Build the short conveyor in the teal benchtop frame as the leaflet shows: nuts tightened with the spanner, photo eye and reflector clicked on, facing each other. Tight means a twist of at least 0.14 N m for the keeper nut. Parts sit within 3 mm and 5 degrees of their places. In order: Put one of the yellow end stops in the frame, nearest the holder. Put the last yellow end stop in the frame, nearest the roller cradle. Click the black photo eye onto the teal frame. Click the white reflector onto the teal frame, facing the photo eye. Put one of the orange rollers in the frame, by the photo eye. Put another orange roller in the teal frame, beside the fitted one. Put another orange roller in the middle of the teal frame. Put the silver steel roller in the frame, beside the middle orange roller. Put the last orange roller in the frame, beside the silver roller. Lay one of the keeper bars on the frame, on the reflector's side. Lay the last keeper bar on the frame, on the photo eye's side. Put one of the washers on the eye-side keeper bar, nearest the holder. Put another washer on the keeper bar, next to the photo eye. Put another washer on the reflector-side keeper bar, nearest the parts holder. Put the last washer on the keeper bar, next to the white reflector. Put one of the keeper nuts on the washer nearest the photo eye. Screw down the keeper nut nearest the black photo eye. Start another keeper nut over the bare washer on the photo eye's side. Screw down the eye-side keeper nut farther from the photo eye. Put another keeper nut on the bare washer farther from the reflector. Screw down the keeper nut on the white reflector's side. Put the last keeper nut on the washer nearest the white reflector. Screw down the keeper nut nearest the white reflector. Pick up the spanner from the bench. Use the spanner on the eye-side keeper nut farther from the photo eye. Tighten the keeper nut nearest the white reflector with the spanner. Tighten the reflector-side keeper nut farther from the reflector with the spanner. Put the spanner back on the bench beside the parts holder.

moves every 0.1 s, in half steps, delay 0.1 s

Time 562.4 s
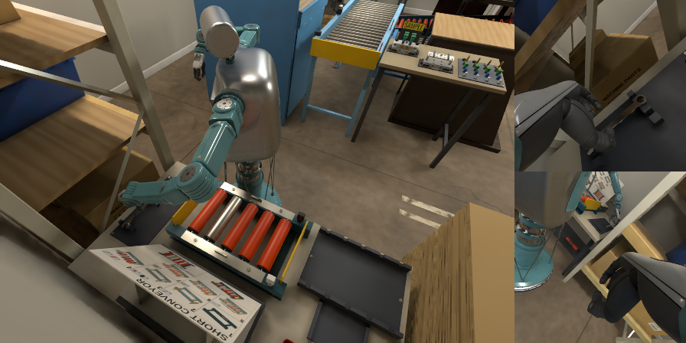C550 R419687588500600500469500405009t517530606i518564607m507544575e493639627 L374721389497600502588504452037t518486620i516415623m505453597e457642359

Lt499519501i504488501m500455519
Lt498508499i503494499m500474502
Lt498504499i501496499m500488499
hold
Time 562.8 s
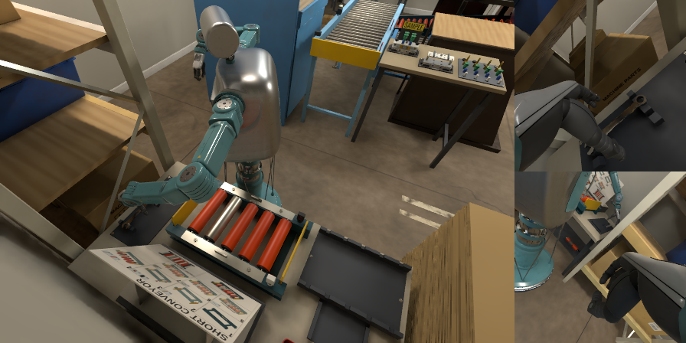C550 R419687588500600500469500405009t517530606i518564607m507544575e493639627 L374721389497600502588504452096t516510623i521397625m504400625e457642359

hold
L500504497500496500500t500491501i500503500m500507500
L500506497500494500500t500484501i500508500m500513500
L500506497500494500500t500484501i500509500m500513500
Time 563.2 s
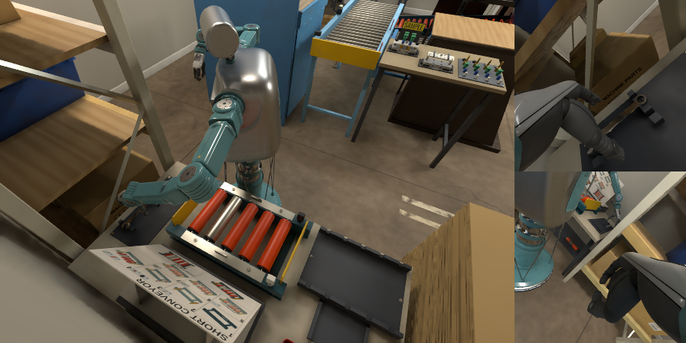C550 R419687588500600500469500405009t517530606i518564607m507544575e493639627 L374722388496600502589504454093t515507624i521401626m504398625e457642359

L500504497500494500500t500487500m500513500
Lt500487500i501508499m500512500
L502502499t500486500i501510499m500512500
Lt500487500i500511500m500512500
